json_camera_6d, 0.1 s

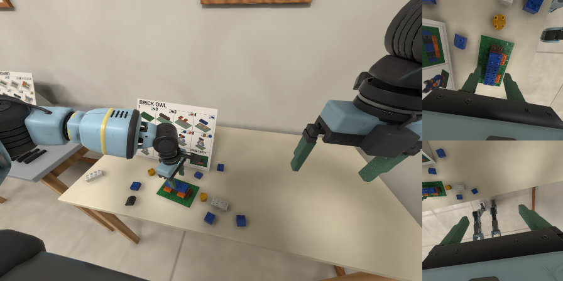R 223 52 261, 0 76 65, 98 12 -14, 110. L -131 150 548, 0 75 66, -37 61 -70, 50. Base. Camera 569, 0 -76 -65
{"right": {"position": [0.223, 0.052, 0.261], "rotation": [0.190, -0.639, 0.745, 0.982, 0.124, -0.144], "gripper": 0.110}, "left": {"position": [-0.131, 0.150, 0.548], "rotation": [0.929, 0.244, -0.279, -0.370, 0.613, -0.697], "gripper": 0.050}, "base": [0.000, 0.000, 0.000]}

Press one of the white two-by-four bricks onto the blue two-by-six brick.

{"right": {"position": [0.223, 0.052, 0.262], "rotation": [0.190, -0.639, 0.745, 0.982, 0.124, -0.144], "gripper": 0.110}, "left": {"position": [-0.087, 0.161, 0.536], "rotation": [0.930, 0.240, -0.277, -0.367, 0.610, -0.703], "gripper": 0.050}, "base": [0.000, 0.000, 0.000]}
